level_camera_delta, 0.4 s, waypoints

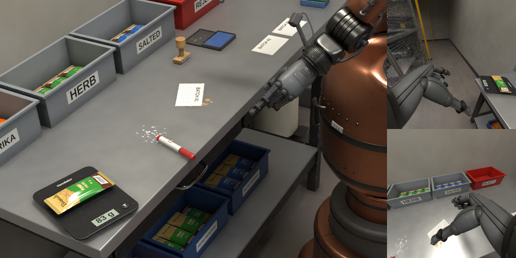R 17 681 1646, -63 67 -39, -35 20 91, 81, tips 13 -10 103, 18 89 104, 3 90 105, -11 90 102. L 92 674 1097, -69 68 25, 36 2 93, 60, tips 13 10 103, 13 -88 104, 5 -36 64, -9 -33 58. Camera 974, -3 56 83, 100 6 0

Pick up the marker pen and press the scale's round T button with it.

R500500500 L481524526499506498471t500479501i500522501m500499499r500499498
